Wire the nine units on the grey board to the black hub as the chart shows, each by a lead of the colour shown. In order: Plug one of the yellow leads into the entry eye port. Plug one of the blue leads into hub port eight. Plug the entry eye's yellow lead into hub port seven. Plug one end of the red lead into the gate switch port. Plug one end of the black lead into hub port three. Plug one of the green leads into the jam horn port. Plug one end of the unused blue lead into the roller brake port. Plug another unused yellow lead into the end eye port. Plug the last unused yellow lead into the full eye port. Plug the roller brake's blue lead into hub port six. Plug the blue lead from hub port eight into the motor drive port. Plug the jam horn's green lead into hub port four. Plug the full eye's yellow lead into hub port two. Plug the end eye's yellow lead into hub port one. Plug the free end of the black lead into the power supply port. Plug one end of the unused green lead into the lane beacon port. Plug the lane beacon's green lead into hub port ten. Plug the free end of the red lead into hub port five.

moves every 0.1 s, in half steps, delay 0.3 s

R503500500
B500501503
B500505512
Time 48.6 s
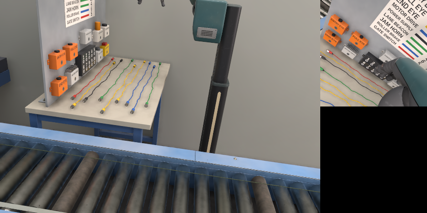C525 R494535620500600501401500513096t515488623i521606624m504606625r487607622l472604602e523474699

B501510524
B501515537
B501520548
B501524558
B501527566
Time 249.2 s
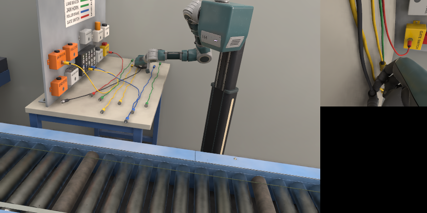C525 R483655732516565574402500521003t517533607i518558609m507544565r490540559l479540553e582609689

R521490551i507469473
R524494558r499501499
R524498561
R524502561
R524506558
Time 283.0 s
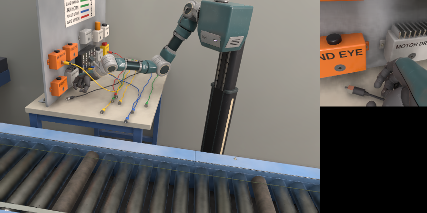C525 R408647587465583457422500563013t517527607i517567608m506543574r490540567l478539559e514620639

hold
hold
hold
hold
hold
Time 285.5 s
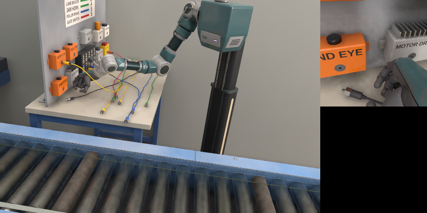C525 R408647587465583457422500563013t517527607i517567608m506543574r490540567l478539559e514620639

hold
hold
hold
hold
hold
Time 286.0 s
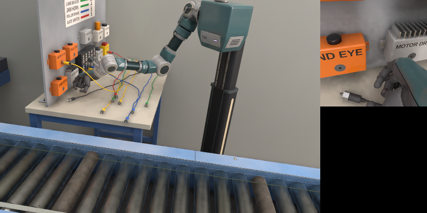C525 R408647587465583457422500563013t517527607i517567608m506543574r490540567l478539559e514620639

hold
hold
hold
hold
hold
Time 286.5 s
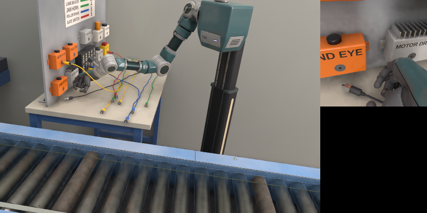C525 R408647587465583457422500563013t517527607i517567608m506543574r490540567l478539559e514620639

hold
hold
hold
hold
hold
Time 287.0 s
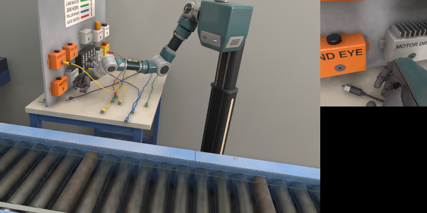C525 R408647587465583457422500563013t517527607i517567608m506543574r490540567l478539559e514620639

hold
hold
hold
hold
hold
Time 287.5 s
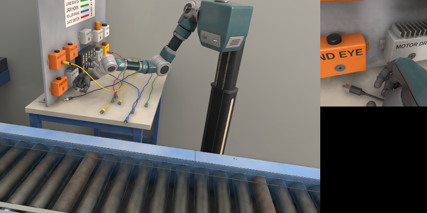C525 R408647587465583457422500563013t517527607i517567608m506543574r490540567l478539559e514620639

hold
hold
hold
hold
hold
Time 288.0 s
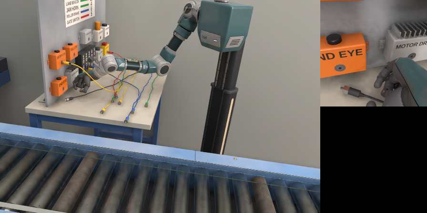C525 R408647587465583457422500563013t517527607i517567608m506543574r490540567l478539559e514620639

hold
hold
hold
hold
hold
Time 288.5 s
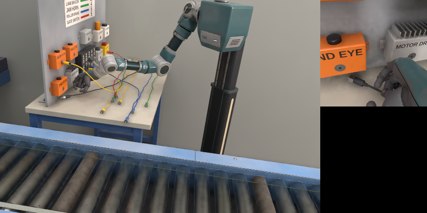C525 R408647587465583457422500563013t517527607i517567608m506543574r490540567l478539559e514620639

hold
hold
hold
hold
hold
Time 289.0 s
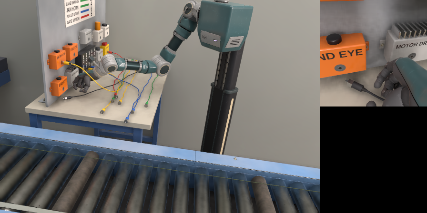C525 R408647587465583457422500563013t517527607i517567608m506543574r490540567l478539559e514620639

hold
hold
hold
hold
hold
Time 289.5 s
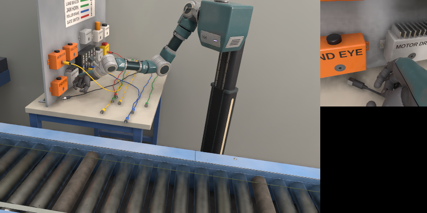C525 R408647587465583457422500563013t517527607i517567608m506543574r490540567l478539559e514620639

hold
hold
hold
hold
hold
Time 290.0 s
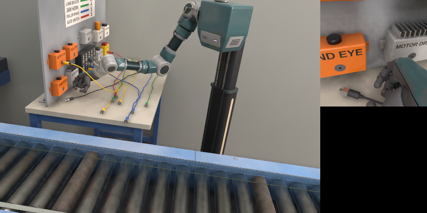C525 R408647587465583457422500563013t517527607i517567608m506543574r490540567l478539559e514620639

hold
hold
hold
hold
hold
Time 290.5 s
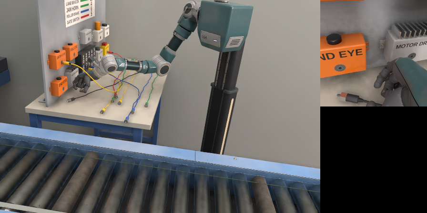C525 R408647587465583457422500563013t517527607i517567608m506543574r490540567l478539559e514620639

hold
hold
hold
hold
hold
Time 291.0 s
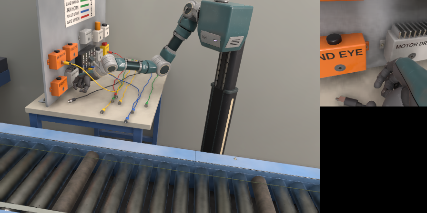C525 R408647587465583457422500563013t517527607i517567608m506543574r490540567l478539559e514620639

hold
hold
hold
hold
hold
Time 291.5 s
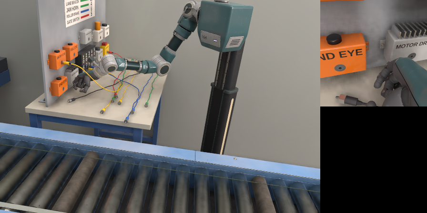C525 R408647587465583457422500563013t517527607i517567608m506543574r490540567l478539559e514620639

hold
hold
hold
hold
hold
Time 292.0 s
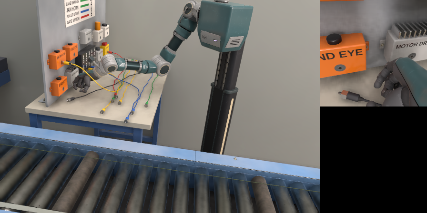C525 R408647587465583457422500563013t517527607i517567608m506543574r490540567l478539559e514620639

hold
hold
hold
hold
hold
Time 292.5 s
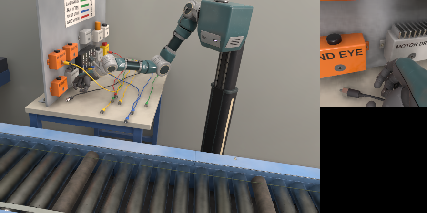C525 R408647587465583457422500563013t517527607i517567608m506543574r490540567l478539559e514620639

hold
hold
hold
hold
hold
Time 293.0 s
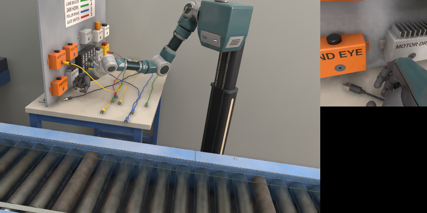C525 R408647587465583457422500563013t517527607i517567608m506543574r490540567l478539559e514620639

hold
hold
hold
hold
hold
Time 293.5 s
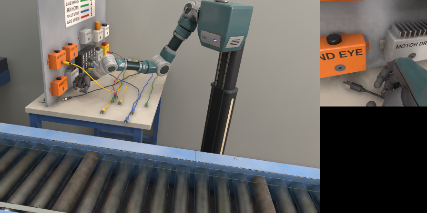C525 R408647587465583457422500563013t517527607i517567608m506543574r490540567l478539559e514620639

hold
hold
hold
hold
hold
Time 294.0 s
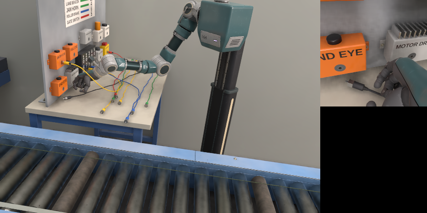C525 R408647587465583457422500563013t517527607i517567608m506543574r490540567l478539559e514620639

hold
hold
hold
hold
hold
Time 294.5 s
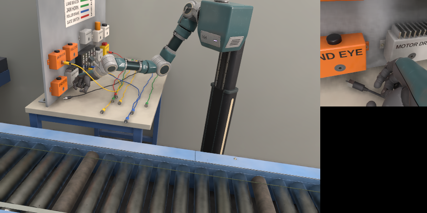C525 R408647587465583457422500563013t517527607i517567608m506543574r490540567l478539559e514620639

hold
hold
hold
hold
hold
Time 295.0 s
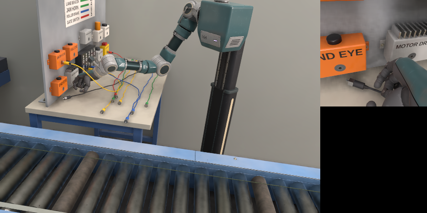C525 R408647587465583457422500563013t517527607i517567608m506543574r490540567l478539559e514620639

hold
hold
hold
hold
hold
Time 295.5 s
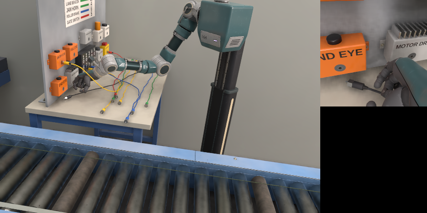C525 R408647587465583457422500563013t517527607i517567608m506543574r490540567l478539559e514620639

hold
hold
hold
hold
hold
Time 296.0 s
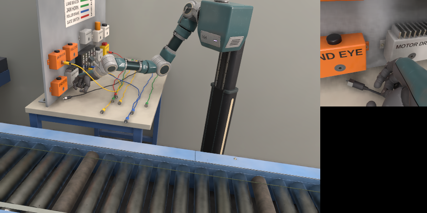C525 R408647587465583457422500563013t517527607i517567608m506543574r490540567l478539559e514620639

hold
hold
hold
hold
hold
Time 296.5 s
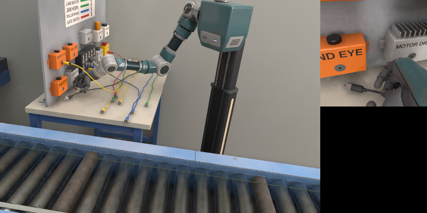C525 R408647587465583457422500563013t517527607i517567608m506543574r490540567l478539559e514620639

hold
hold
hold
hold
hold
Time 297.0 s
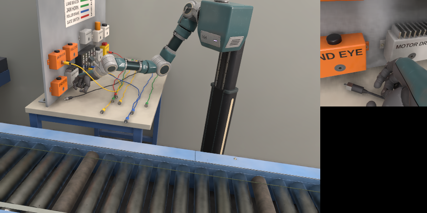C525 R408647587465583457422500563013t517527607i517567608m506543574r490540567l478539559e514620639

hold
hold
hold
hold
hold
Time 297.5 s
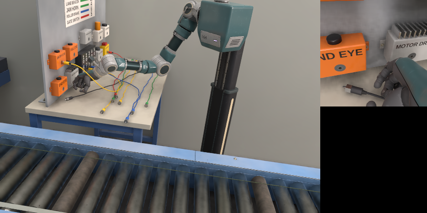C525 R408647587465583457422500563013t517527607i517567608m506543574r490540567l478539559e514620639

hold
hold
hold
hold
hold
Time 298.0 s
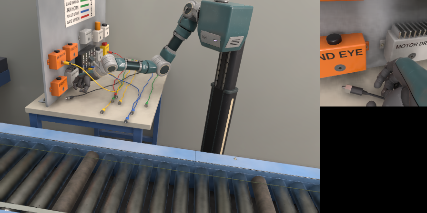C525 R408647587465583457422500563013t517527607i517567608m506543574r490540567l478539559e514620639

hold
hold
hold
hold
hold
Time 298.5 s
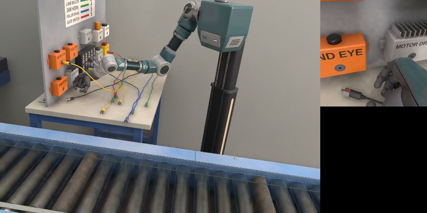C525 R408647587465583457422500563013t517527607i517567608m506543574r490540567l478539559e514620639

hold
hold
hold
hold
hold
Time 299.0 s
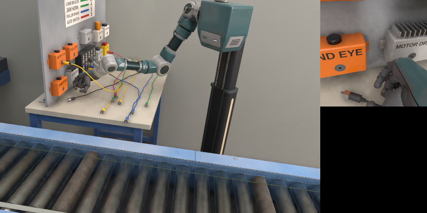C525 R408647587465583457422500563013t517527607i517567608m506543574r490540567l478539559e514620639

hold
hold
hold
hold
hold
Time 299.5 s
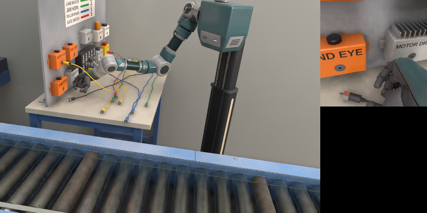C525 R408647587465583457422500563013t517527607i517567608m506543574r490540567l478539559e514620639

hold
hold
hold
hold
hold
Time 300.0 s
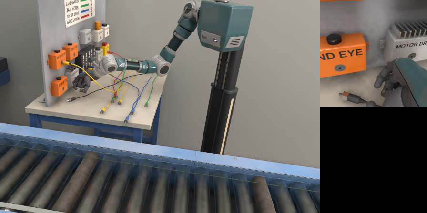C525 R408647587465583457422500563013t517527607i517567608m506543574r490540567l478539559e514620639

hold
hold
hold
hold
hold
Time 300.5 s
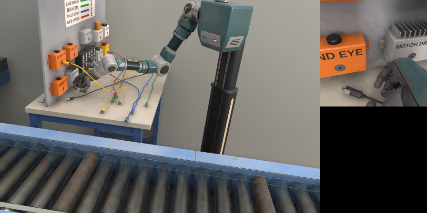C525 R408647587465583457422500563013t517527607i517567608m506543574r490540567l478539559e514620639

hold
hold
hold
hold
hold
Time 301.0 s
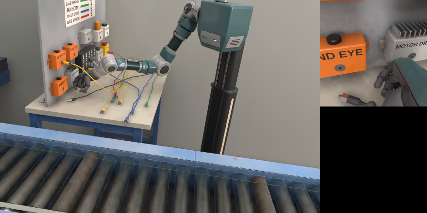C525 R408647587465583457422500563013t517527607i517567608m506543574r490540567l478539559e514620639

hold
hold
hold
hold
hold
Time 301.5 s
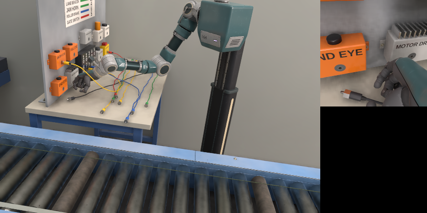C525 R408647587465583457422500563013t517527607i517567608m506543574r490540567l478539559e514620639

hold
hold
hold
hold
hold
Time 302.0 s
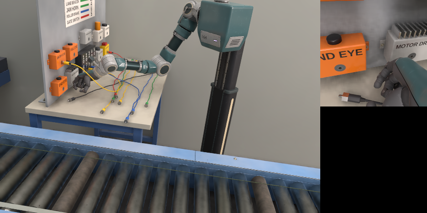C525 R408647587465583457422500563013t517527607i517567608m506543574r490540567l478539559e514620639

hold
hold
hold
R487512487500504500500
R471526475500508500500
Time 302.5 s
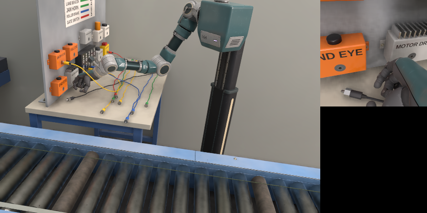C525 R408647587465583457422500563013t517527607i517567608m506543574r490540567l478539559e514620639

R465532466500510500500e465476461
R469530469500510500500e459472471
R481530483e472480484
R494530495
R506526499500500500500
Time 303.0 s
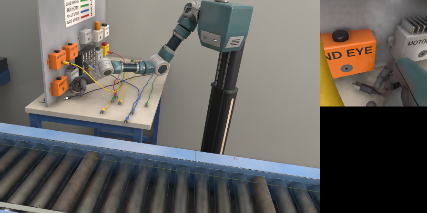C525 R402653581464583459425500567013t517527607i517567608m506543574r490540567l478539559e508616632

Ri499502504
R508522499i499503505
Ri498504505
Ri498505506
hold
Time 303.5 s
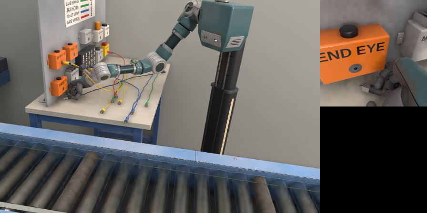C525 R400655580461583459427499568012t517527607i518564604m506543574r490540567l478539559e506615631

Ri497506507
Ri497507507
Ri497507507
Ri497508507
Ri497508507
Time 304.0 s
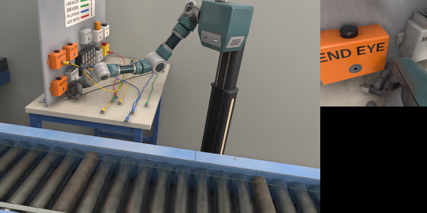C525 R400655580461583459427499568012t517527607i518564605m506543574r490540567l478539559e506615631

hold
Ri497509508
hold
Ri497510507
Ri497510507
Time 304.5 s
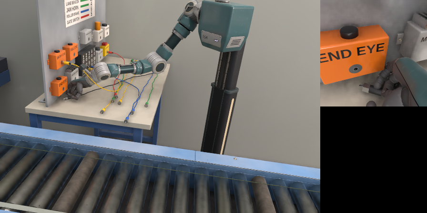C525 R400654580461582459427499568012t517527607i518565606m506543574r490540567l478539559e506615631

hold
Ri497511507
hold
hold
Ri497512507
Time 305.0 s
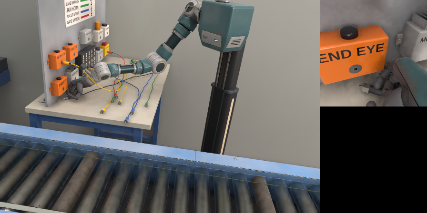C525 R400654580461582459427498568013t517527607i518565607m506543574r490540567l478539559e506615631

hold
hold
hold
Ri497513507
hold
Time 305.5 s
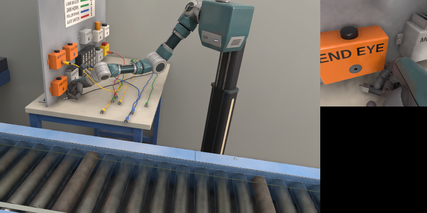C525 R400654580460582459427498568013t517527607i517565607m506543574r490540567l478539559e506615631

hold
hold
Ri496513506
hold
hold
